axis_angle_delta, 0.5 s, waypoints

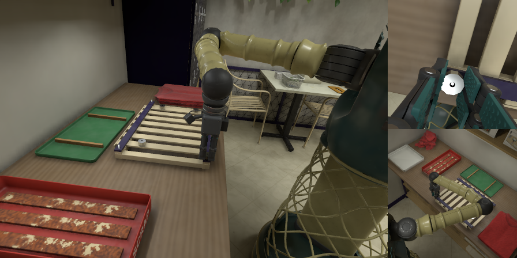R 538 -387 66, 0 0 -100, -78 -63 0, 23. Base. Camera 971 -38 457, -62 -61 -49, -73 68 8

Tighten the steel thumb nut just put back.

position: 0.0 0.0 0.1; rotation: 0.00 0.00 -1.00 49.6; gripper: 3.6
base: 0.0 0.0 0.0
